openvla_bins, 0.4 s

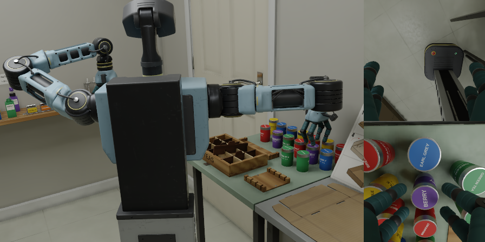R 528 73 1410, 6 95 32, -89 20 -42, 44, tips 18 -30 131, 19 30 131, -19 30 131, -19 -30 131. L -285 -72 1412, 6 95 31, 100 -5 -6, 112, tips 19 66 131, 19 -66 131, -19 -66 131, -19 66 131. Base. Camera 649, -7 -95 -31

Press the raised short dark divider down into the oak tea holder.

125 138 139 126 127 127 101 128 128 128 128 128 128 128 128 128 128 128 128 128 128 128 128 128 128 255 128 128 128 128 128 128 128 128 128 128 128 128 128 128 128
